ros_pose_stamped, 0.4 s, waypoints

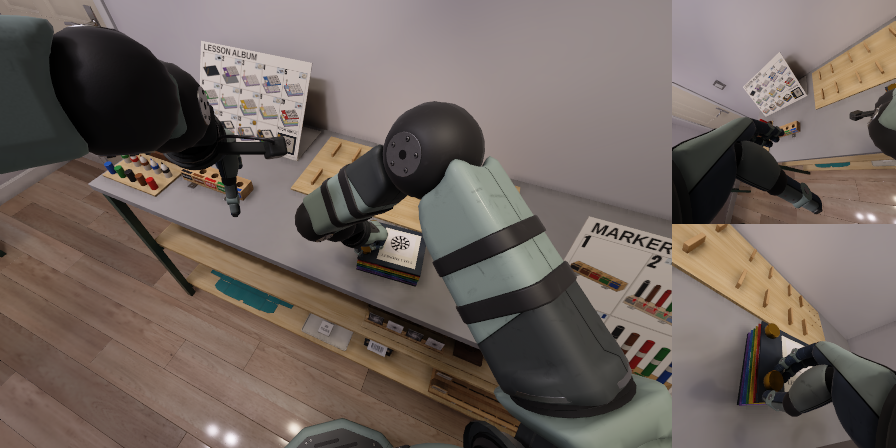R 506 -172 872, -2 0 -100, 39 -92 0, 23, tips 13 21 104, 20 58 106, 5 54 104, -9 36 47. L 475 62 1152, 0 0 -100, -100 0 0, 81, tips 13 10 103, 18 -89 104, 3 -89 105, -11 -90 102. Base. Camera 129 -15 1456, 62 -13 -77, -21 -98 0
right_pose: {position: {x: 0.5063, y: -0.1718, z: 0.8717}, orientation: {x: -0.980, y: -0.201, z: 0.008, w: 0.000}}
right_gripper: {position: 0.0226}
right_thumb: {thumb_x: 0.0133, thumb_y: 0.0207, thumb_z: 0.1045}
right_index: {index_x: 0.0199, index_y: 0.0577, index_z: 0.1056}
right_middle: {middle_x: 0.0046, middle_y: 0.0541, middle_z: 0.1044}
right_ring: {ring_x: -0.0089, ring_y: 0.0365, ring_z: 0.0468}
left_pose: {position: {x: 0.4753, y: 0.0621, z: 1.1523}, orientation: {x: 0.707, y: -0.707, z: -0.001, w: 0.001}}
left_gripper: {position: 0.0806}
left_thumb: {thumb_x: 0.0126, thumb_y: 0.0103, thumb_z: 0.1033}
left_index: {index_x: 0.0177, index_y: -0.0890, index_z: 0.1043}
left_middle: {middle_x: 0.0034, middle_y: -0.0895, middle_z: 0.1053}
left_ring: {ring_x: -0.0106, ring_y: -0.0901, ring_z: 0.1021}
base: {forward: 0.0000, left: 0.0000, turn_left: 0.000}

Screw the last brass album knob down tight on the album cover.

right_pose: {position: {x: 0.5083, y: -0.1722, z: 0.8717}, orientation: {x: -0.822, y: -0.569, z: 0.007, w: 0.004}}
right_gripper: {position: 0.0265}
right_thumb: {thumb_x: 0.0133, thumb_y: 0.0188, thumb_z: 0.1045}
right_index: {index_x: 0.0199, index_y: 0.0593, index_z: 0.1056}
right_middle: {middle_x: 0.0046, middle_y: 0.0580, middle_z: 0.1045}
right_ring: {ring_x: -0.0089, ring_y: 0.0355, ring_z: 0.0478}
left_pose: {position: {x: 0.4756, y: 0.0622, z: 1.1522}, orientation: {x: 0.707, y: -0.707, z: -0.001, w: 0.000}}
base: {forward: 0.0004, left: 0.0005, turn_left: 0.000}
